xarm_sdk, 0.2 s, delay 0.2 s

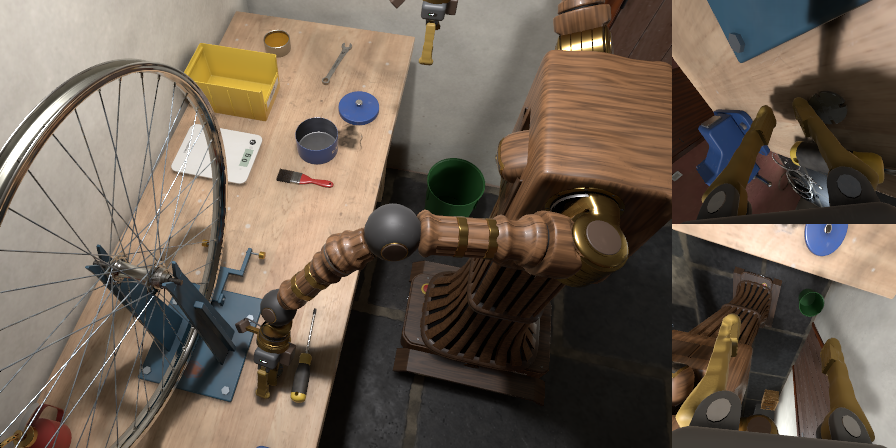R 366 -227 1224, -3 0 -100, 0 -100 0, 100. L 561 519 904, 6 57 -82, -9 -82 -57, 24. Camera 339 690 1998, 14 -47 -87, -97 -24 -3
right.set_servo_cartesian([365.9, -227.3, 1224.3, 179.8, 1.6, 0.1])
right.set_gripper_position(850)
left.set_servo_cartesian([561.1, 518.9, 904.3, -145.1, 0.2, -6.4])
left.set_gripper_position(200)

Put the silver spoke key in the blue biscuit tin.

right.set_servo_cartesian([366.2, -227.5, 1224.2, 179.9, 1.6, 0.1])
left.set_servo_cartesian([556.5, 463.5, 903.4, -145.3, 0.3, -6.5])
left.set_gripper_position(204)
